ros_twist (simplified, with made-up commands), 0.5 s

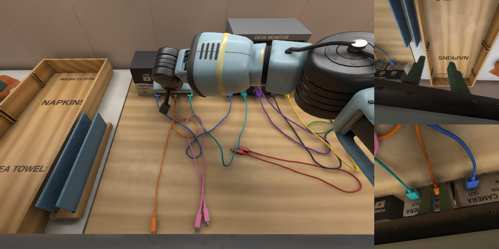R 648 43 31, 50 -1 -86, 0 100 -1, 11. L 459 389 236, 26 -6 -96, 26 97 1, 45. Base. Head 0 53. Camera 209 0 432, 60 0 -80, 0 -100 0

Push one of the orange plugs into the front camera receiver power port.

right_twist: {linear: {x: 0.010, y: 0.000, z: -0.001}, angular: {x: 0.00, y: 0.00, z: 0.00}}
right_gripper: {position: 0.000}
left_twist: {linear: {x: 0.000, y: 0.000, z: 0.000}, angular: {x: 0.00, y: 0.00, z: 0.00}}
left_gripper: {position: 0.045}
cmd_vel: {linear: {x: 0.000, y: 0.000}, angular: {z: 0.000}}
head: {pan: 0.00, tilt: 0.00}
